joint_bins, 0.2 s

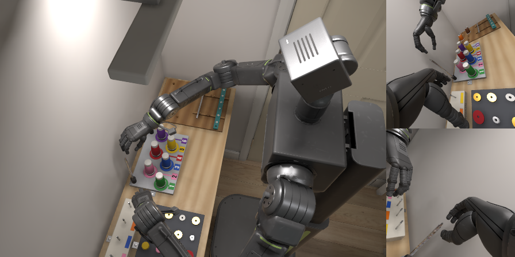R joints 46 30 -59 100 40 -39 17, 564 18 249, 28 33 -90, 64 64 43, 24, tips 13 21 104, 17 57 106, 3 58 105, -11 58 102, -23 60 92. L joints 18 47 -25 115 63 -69 -19, 452 189 196, 0 0 -100, -57 82 0, 81, tips 13 10 103, 18 -89 104, 3 -89 105, -11 -90 102, -24 -88 86. Torso joints 818. Base. Camera 236 504 1201, 12 -54 -83, -98 -21 0

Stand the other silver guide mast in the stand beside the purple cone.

110 149 137 146 118 123 143 77 128 128 128 128 128 128 128 128 128 128 128 128 128 128 128 128 128 128 128 128 128 128 255 128 128 128 128 128 128 128 128 128 128 128 128 128 128 128 128 128 128 128
